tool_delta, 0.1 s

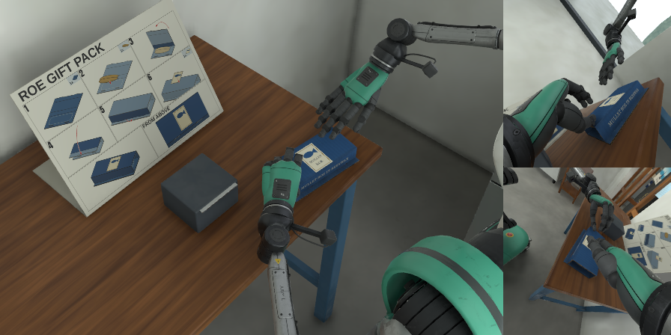R 233 1073 1025, -6 100 -4, -77 -7 -64, 29, tips 55 104 74, 27 143 97, 4 153 103, -18 145 98, -40 123 85. L 80 1071 884, 11 62 78, -9 79 -61, 22, tips 15 -28 124, 23 -65 125, 6 -65 125, -10 -40 66, -22 -39 60. Base. Camera 1953, 0 77 64, 100 1 0

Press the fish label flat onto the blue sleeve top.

R499500501500500500501t500500500i500499500m500500500r500500500 L500502502500500500508t499508502i500501500m500501500r500500500l500500500 B500500500
